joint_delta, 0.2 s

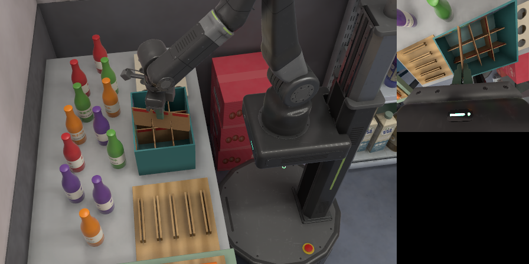R joints -12 24 103 0 52 29, 452 15 213, 0 0 -100, -29 -96 0, 2. Torso joints 473. Base. Camera 453 873 1238, -8 -60 -79, -99 14 0

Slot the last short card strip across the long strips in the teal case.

R500506505502487491498 B500500500
